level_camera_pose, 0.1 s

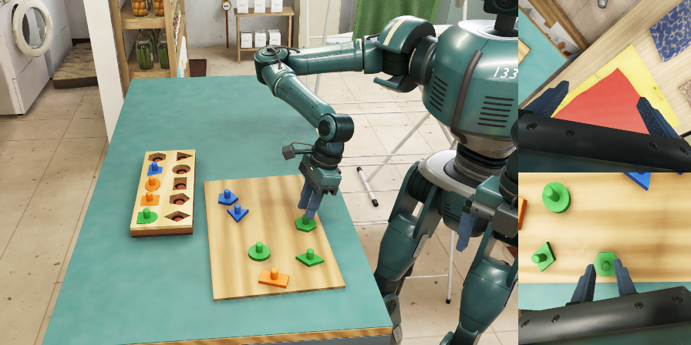R 110 696 950, -26 96 -8, -32 0 95, 30. L 360 516 570, 0 100 0, 69 0 -73, 110. Base. Camera 755, 0 53 85, 100 0 0
R528674487474596492468500595030 L590629393500600500569500427110 B500500500

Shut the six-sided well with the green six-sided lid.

R527677488474596492468500595030
